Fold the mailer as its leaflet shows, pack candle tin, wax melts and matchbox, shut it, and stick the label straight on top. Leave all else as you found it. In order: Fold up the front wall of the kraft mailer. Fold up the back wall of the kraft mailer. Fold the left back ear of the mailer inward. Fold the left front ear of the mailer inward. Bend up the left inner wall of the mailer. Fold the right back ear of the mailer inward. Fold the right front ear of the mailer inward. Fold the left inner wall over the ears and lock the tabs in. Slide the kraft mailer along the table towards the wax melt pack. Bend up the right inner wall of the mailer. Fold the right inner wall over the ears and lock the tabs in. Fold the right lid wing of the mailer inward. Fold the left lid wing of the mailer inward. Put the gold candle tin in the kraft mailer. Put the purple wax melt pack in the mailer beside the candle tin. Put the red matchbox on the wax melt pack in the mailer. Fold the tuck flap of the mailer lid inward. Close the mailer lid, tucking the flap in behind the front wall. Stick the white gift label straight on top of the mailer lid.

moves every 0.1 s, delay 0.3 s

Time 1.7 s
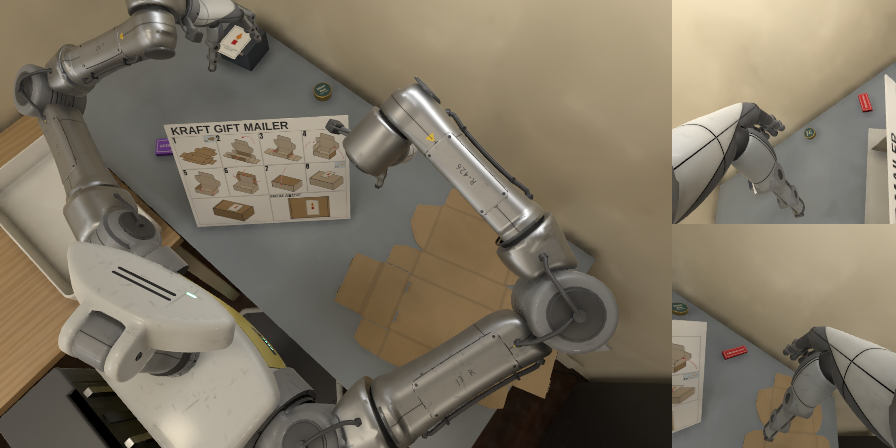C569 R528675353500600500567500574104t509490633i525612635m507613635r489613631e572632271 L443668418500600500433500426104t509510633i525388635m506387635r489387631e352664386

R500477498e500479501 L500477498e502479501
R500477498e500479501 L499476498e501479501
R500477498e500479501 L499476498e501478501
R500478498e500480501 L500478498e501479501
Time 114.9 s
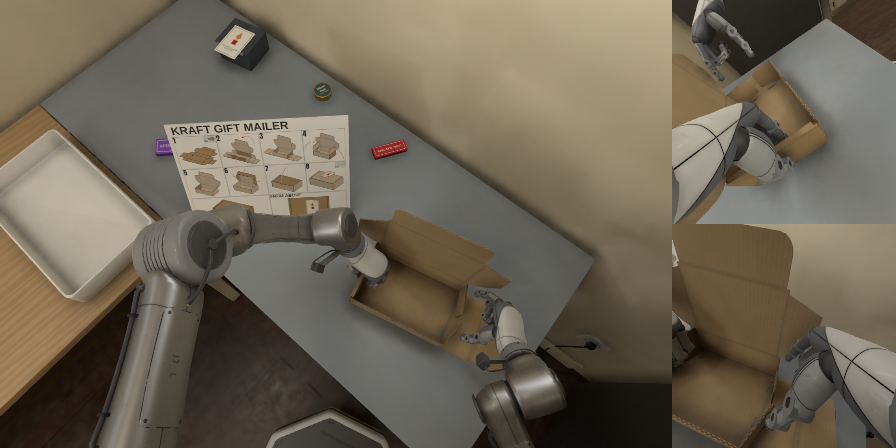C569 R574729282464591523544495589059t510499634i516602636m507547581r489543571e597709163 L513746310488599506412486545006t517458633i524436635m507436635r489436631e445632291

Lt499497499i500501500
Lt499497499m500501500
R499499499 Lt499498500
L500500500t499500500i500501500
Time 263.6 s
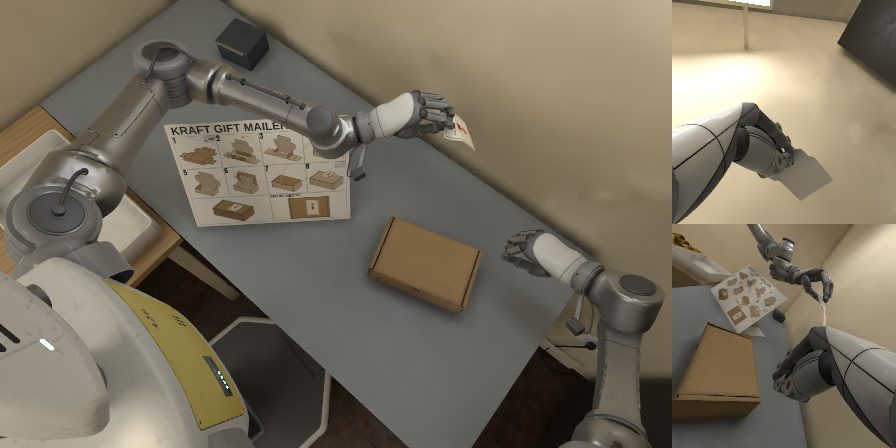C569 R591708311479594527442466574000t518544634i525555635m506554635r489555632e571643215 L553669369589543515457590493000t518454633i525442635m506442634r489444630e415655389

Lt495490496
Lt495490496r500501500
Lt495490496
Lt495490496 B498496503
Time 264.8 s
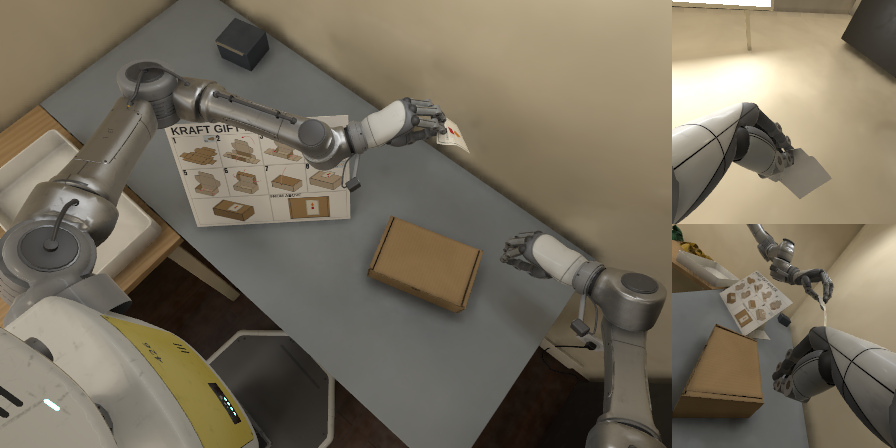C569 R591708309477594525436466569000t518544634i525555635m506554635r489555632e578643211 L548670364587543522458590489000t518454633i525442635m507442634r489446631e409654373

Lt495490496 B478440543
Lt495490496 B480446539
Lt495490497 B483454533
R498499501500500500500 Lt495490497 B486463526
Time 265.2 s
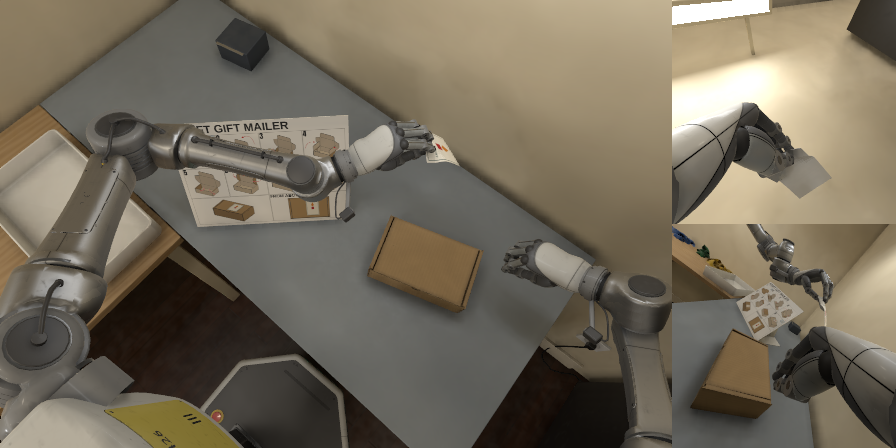C569 R591708304474594522428466560000t518544634i525555635m506554635r489555632e590643206 L541669354584544533459590484000t518454633i525442635m507441634r489447631e402655345

Lt495490496 B490475518
R497499501 Lt495490496i499509497r500501500 B495488510
Lt495490496
Lt495490496
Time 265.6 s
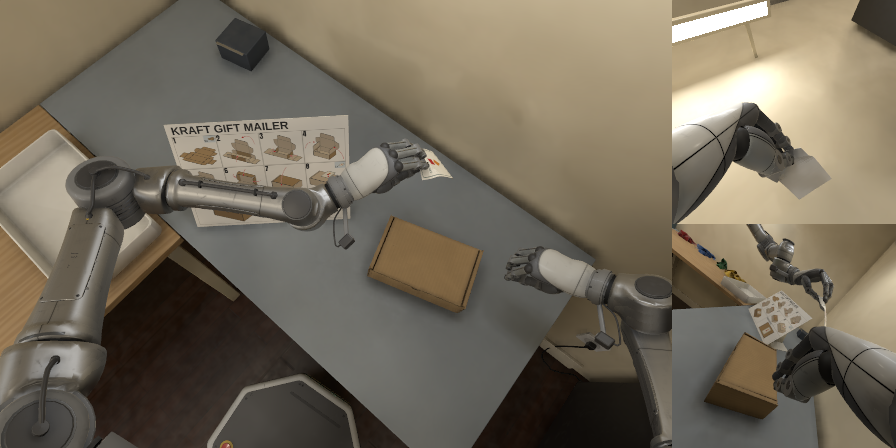C569 R592708300472594519422466553000t518544634i525555635m506554635r489555632e600643204 L538670345580544541461590480000t518454634i524442635m507441634r489447631e399655323

Lt495490496
Lt495490496
Lt495489496
Lt495489496
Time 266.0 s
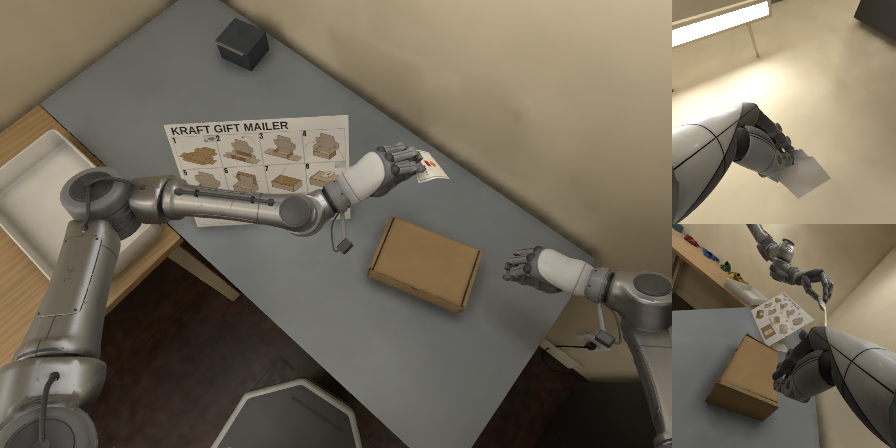C569 R591708301472594519421466552000t518544634i525555635m506554635r489555632e601643204 L536670345580544542462590479000t518454634i525442635m507442634r489448631e398655319

Lt495489496
Lt495489496m500503499
Lt495489496
Lt495489496
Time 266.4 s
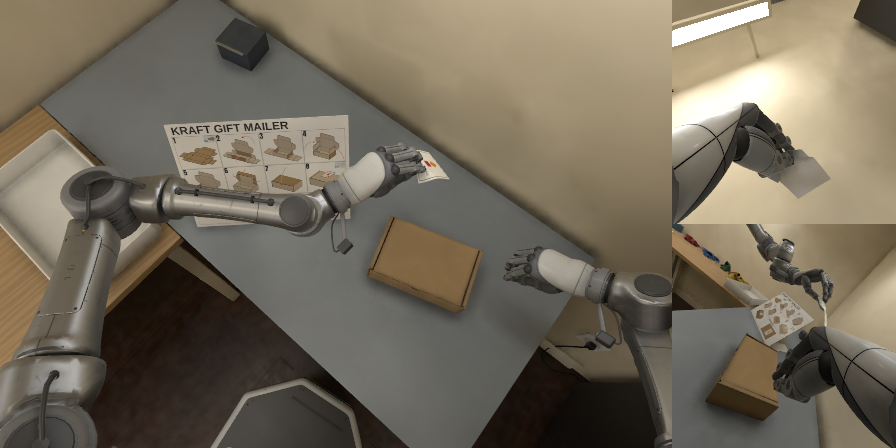C569 R591708300472594519422466552000t518544634i525555635m506554635r489555632e601643203 L536670344580544542461590480000t518454634i525443635m507442634r489448631e399655319

L503504493500497500500t495489496
L514520477498488502500t495489496
L525537461497479504500t495489496
L531546453496474505500t494488495i498509496m499504498
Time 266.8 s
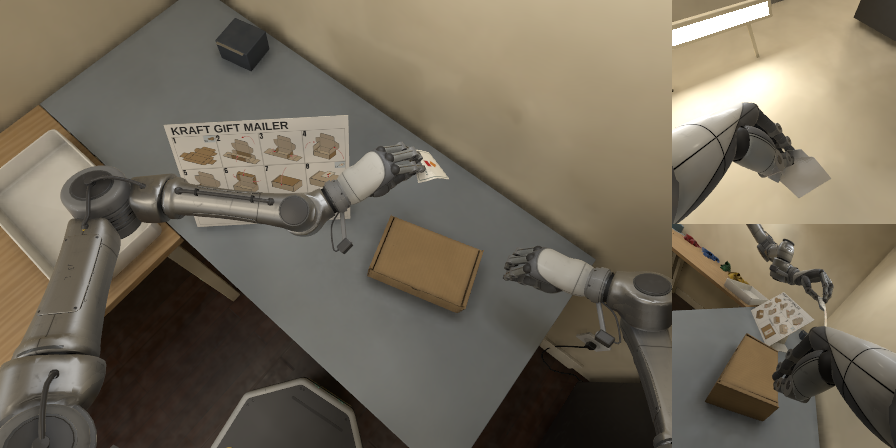C569 R591708300472594519422466552000t518544634i525555635m506554635r489555632e601643203 L536670344580544542462590480000t518454634i525443635m507442635r489448631e399655319

L531547453496473506500t495486494i498510495
L529544455496474505500t495484493i497511495m500505498
L527541458496476504500t495484493
L523539463496479503500t495484493
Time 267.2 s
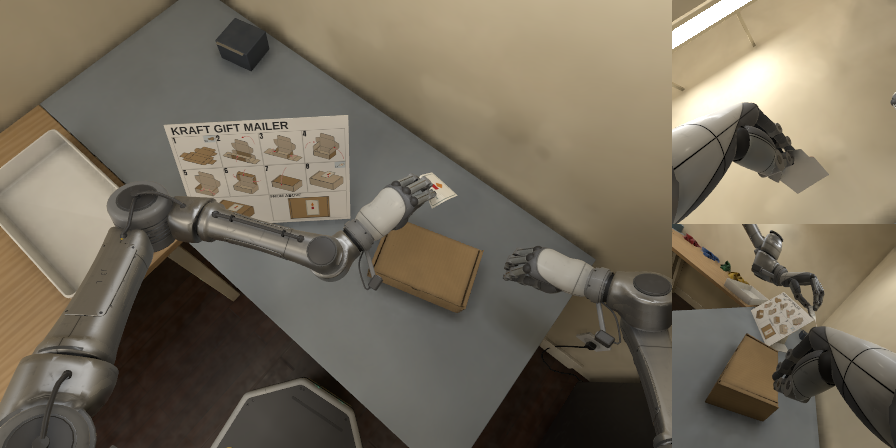C569 R591708300472594519422466552000t518544634i525555635m506554635r489555632e601643203 L544682333566548558465588467000t518454634i525443635m507442634r489448631e416667316

L519535471497483503500t495484494i498512495
L511532484498490502500t495484494
L505525495499495501500t495484494e515508483
L499514500t494485494i497511496
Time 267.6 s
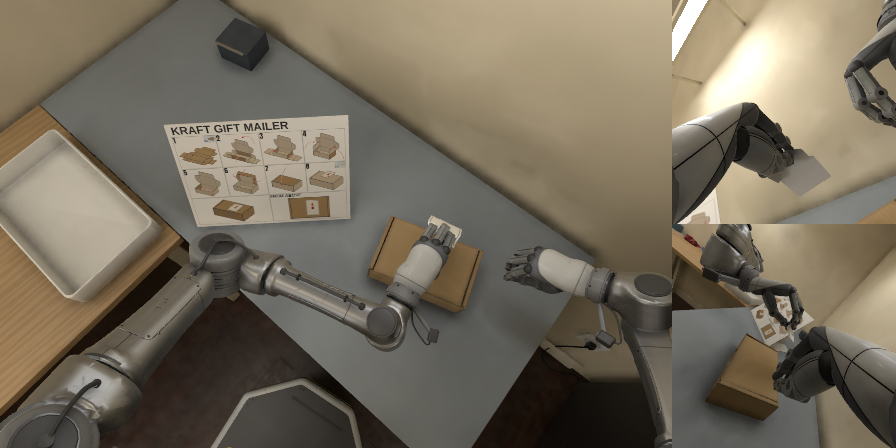C569 R591708300471594519422466552000t518544634i525555635m506554635r489555632e601643203 L555700317541555573473583451000t518454633i525442635m507442635r489448631e443686299

Lt494487495i497510496m499504498
Lt495490496i498508497m499503499
L499499500t495490496
L499501500500501500500t495490496m500503498
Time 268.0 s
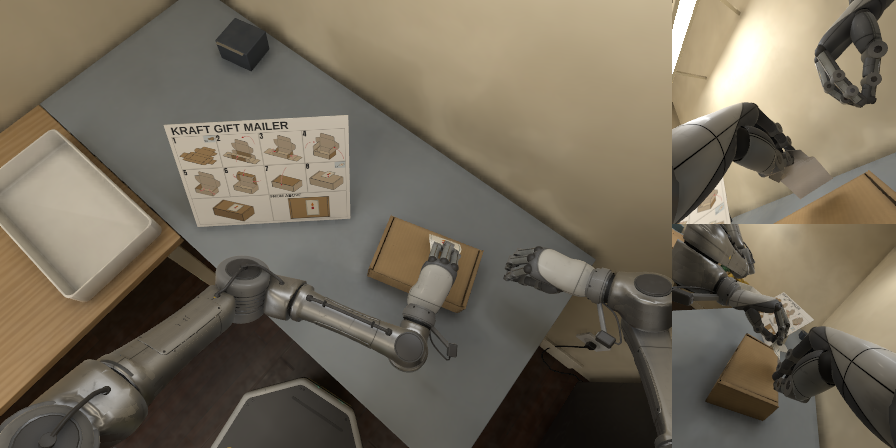C569 R591708300471594519422466552000t518544634i525555635m506554635r489555632e601643203 L558711313532557575477582447000t518454634i526443635m507442635r489448631e451691290

L499506502501502501500t495489496
L498510503501503502500t495489496
L498510502t495489496
L499508499t495489496
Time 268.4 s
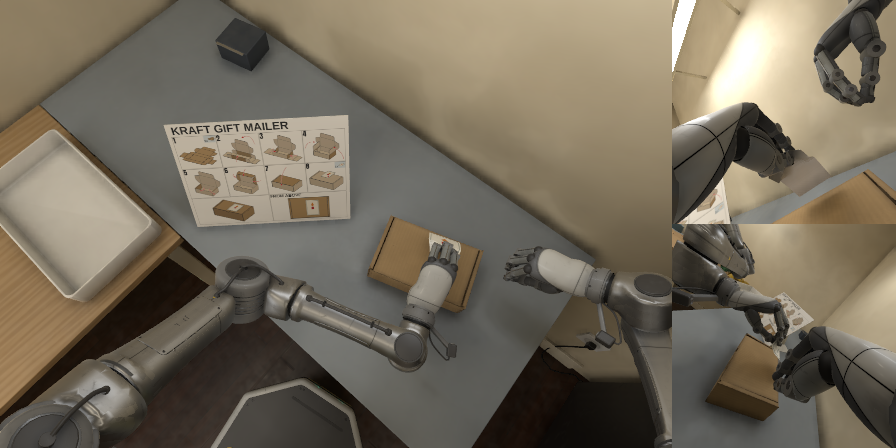C569 R591708300471594519422466552000t518544634i525555635m506554635r489555632e601643203 L558711313532558575477582447000t518454634i525443635m507442635r489448631e451691290

L499507497t495489496
L497508495t495489496
L495509493t495489496
R492501504499499498500 L494510491t495489496
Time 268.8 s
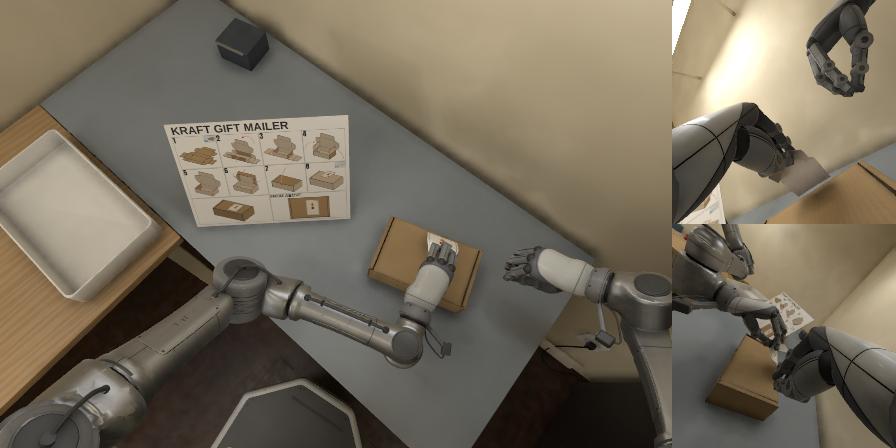C569 R591708300471594519422466552000t518544634i525555635m506554635r489555632e601643203 L558716314533558575474582449000t518454634i525443635m507442634r489448631e450692290

R474510518496496493500 L494511490t495489496
R456518532493494488500 L494511491t495489496
R446522540492493486500 L494511493t495489496e502503496
R446522540492492485500 L495511494t495489496
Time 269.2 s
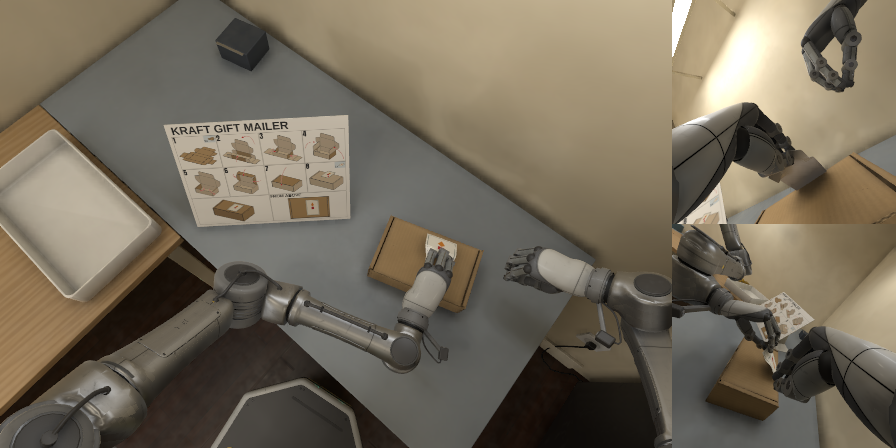C569 R591708301472594518421467552000t518544634i525555635m506554635r489555632e601643204 L557720311533558575474582449000t518454634i525443635m507442634r489448631e449694288

R449524537493492486500 L497510494t495489496
R456526531494494488500 L497511493t495489496
R472530518497497492500 L497510494t495489496
R488529507499498496500 L497509495t495489496
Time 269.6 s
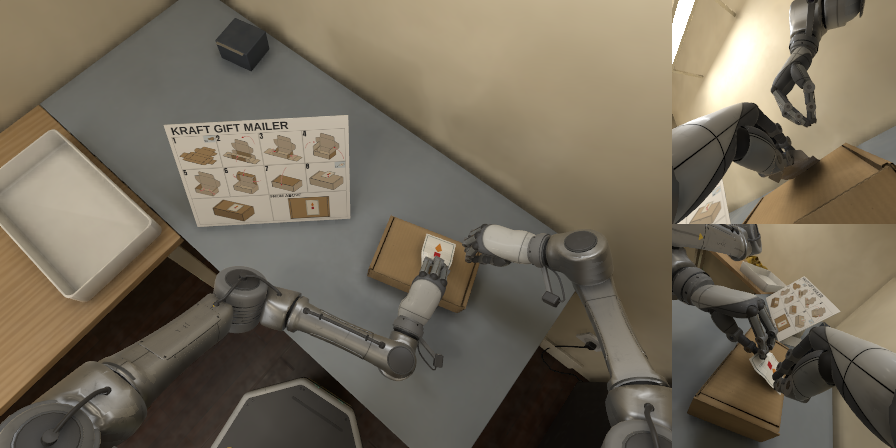C569 R572718315488599506412487546000t518544634i525555635m506554635r489555632e590642223 L555725308533557575474582449000t518454634i525443635m507442634r489448631e449696286

R498522500 L499505497t495489496
R499514498 L500501500t495489496m500503499
R499509498 L500499502t495490496
R498508498 L499499502t495489496
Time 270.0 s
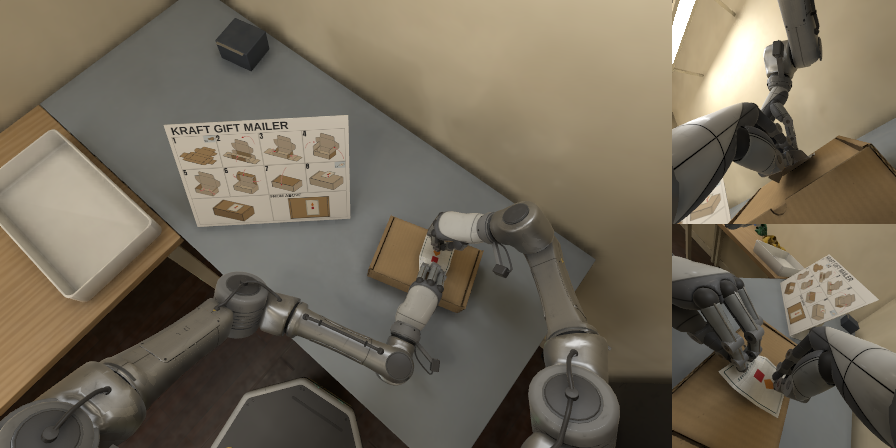C569 R560730324500600500409500540000t518544634i525555635m506554635r489555632e575649237 L555729306533558575474582449000t518454634i525443635m507442634r489448631e449698283

R499508498t500504499 Lt495490496
R499510498t501512496i498493498m500498499 L500500502t495490496
Rt502520492i497489495m500496497 L500500502t495489496
Rt502521492 Lt495489496
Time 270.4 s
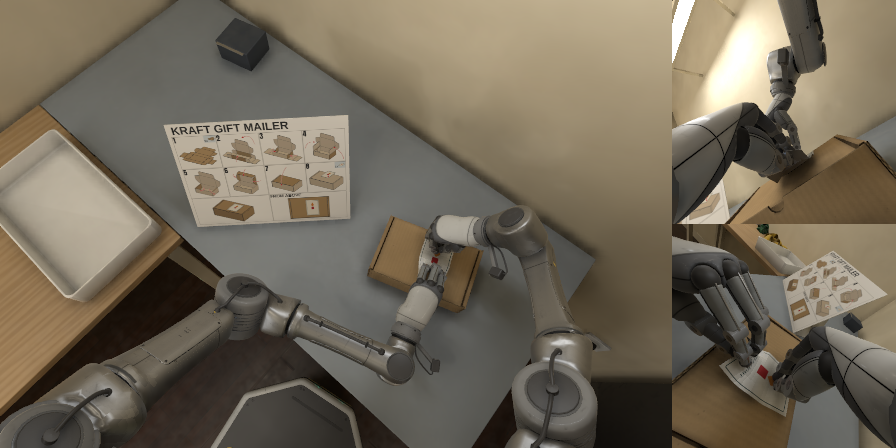C569 R560734324500600500408500540000t517544634i525554635m506553635r489555632e572653238 L555730306533558575474582449000t518454634i525443635m507442635r489448631e449698283

Rt502520492 Lt495489496
R499510498t502519492 Lt495489496
Rt502519492 Lt495489496
Rt502519492 Lt495489496
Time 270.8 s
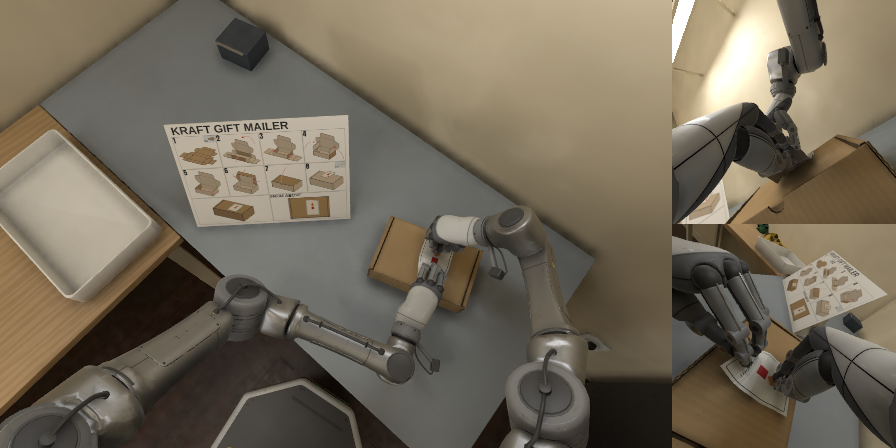C569 R560734324500600500408500540000t518545634i525553635m507552634r489555632e571654239 L555730306533557575474582449000t518454634i525443635m507442635r489448631e449698283

Rt502519492 Lt495489496
Rt502519492 L500500502t495489496
Rt502519492 Lt495489496
Rt502519492 Lt495489496
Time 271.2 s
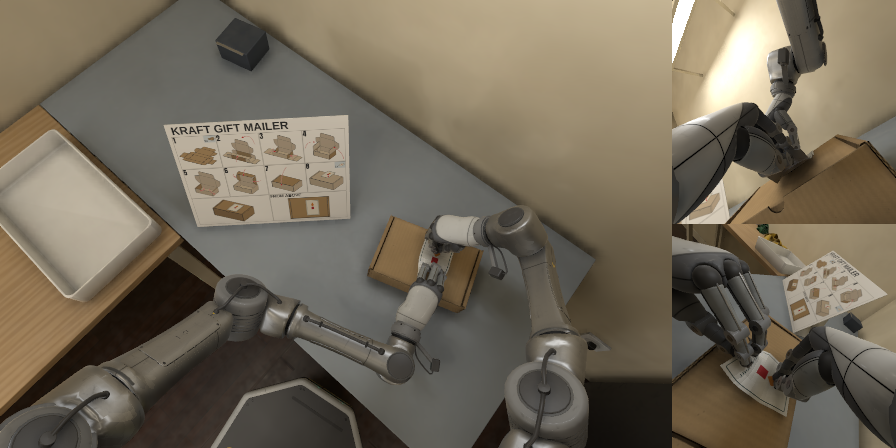C569 R560734324499600500408500540000t518546634i525554635m507552634r489555632e571654239 L555730307533558575474582449000t518454634i525443635m507442635r489448631e449698283

Rt502519492 Lt495489496
Rt502519492 Lt496490496m499502499
Rt502519492 Lt498496499i499503499m500501500
Rt502519492 Lt500501500i500499500m501500500
Rt502519492 Lm500499500r500499500
